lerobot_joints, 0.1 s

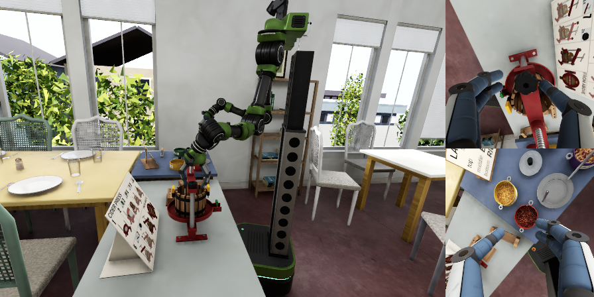R joints -7 -9 118 33 -66 120, 508 -116 1067, 35 2 -94, -48 -85 -20, 51, tips 0 -35 145, 12 34 147, -12 34 147. L joints 65 15 84 35 -81 115, 349 654 995, -2 0 -100, 100 0 -2, 60, tips 0 42 146, 12 -35 146, -12 -36 147. Torso joints 819. Base. Camera 119 1483 1386, 14 -95 -27, -99 -16 5
{"right_j1.pos": -6.8, "right_j2.pos": -8.7, "right_j3.pos": 118.1, "right_j4.pos": 32.8, "right_j5.pos": -65.7, "right_j6.pos": 119.9, "right_grip.pos": 41, "right_thumb_x.pos": 0.0, "right_thumb_y.pos": -34.8, "right_thumb_z.pos": 145.5, "right_index_x.pos": 11.5, "right_index_y.pos": 33.6, "right_index_z.pos": 146.5, "right_middle_x.pos": -11.5, "right_middle_y.pos": 33.7, "right_middle_z.pos": 146.8, "left_j1.pos": 65.1, "left_j2.pos": 14.6, "left_j3.pos": 83.9, "left_j4.pos": 35.1, "left_j5.pos": -81.3, "left_j6.pos": 115.0, "left_grip.pos": 48, "left_thumb_x.pos": 0.0, "left_thumb_y.pos": 41.7, "left_thumb_z.pos": 145.8, "left_index_x.pos": 11.5, "left_index_y.pos": -35.3, "left_index_z.pos": 146.1, "left_middle_x.pos": -11.5, "left_middle_y.pos": -35.8, "left_middle_z.pos": 146.6, "t1.pos": 818.9, "forward.pos": 0.0, "left.pos": 0.0, "turn_left.pos": 0.0}

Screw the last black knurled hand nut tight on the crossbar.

{"right_j1.pos": -7.1, "right_j2.pos": -8.7, "right_j3.pos": 118.1, "right_j4.pos": 32.6, "right_j5.pos": -65.6, "right_j6.pos": 120.2, "right_grip.pos": 41, "right_thumb_x.pos": 0.0, "right_thumb_y.pos": -35.2, "right_thumb_z.pos": 145.7, "right_index_x.pos": 11.5, "right_index_y.pos": 33.8, "right_index_z.pos": 146.6, "right_middle_x.pos": -11.5, "right_middle_y.pos": 33.9, "right_middle_z.pos": 146.7, "left_j1.pos": 63.3, "left_j2.pos": 13.6, "left_j3.pos": 85.1, "left_j4.pos": 31.8, "left_j5.pos": -75.9, "left_j6.pos": 123.9, "left_grip.pos": 45, "left_thumb_x.pos": 0.0, "left_thumb_y.pos": 38.2, "left_thumb_z.pos": 145.8, "left_index_x.pos": 11.5, "left_index_y.pos": -35.4, "left_index_z.pos": 146.1, "left_middle_x.pos": -11.5, "left_middle_y.pos": -35.1, "left_middle_z.pos": 146.3, "t1.pos": 819.0, "forward.pos": 0.0, "left.pos": 0.0, "turn_left.pos": 0.0}
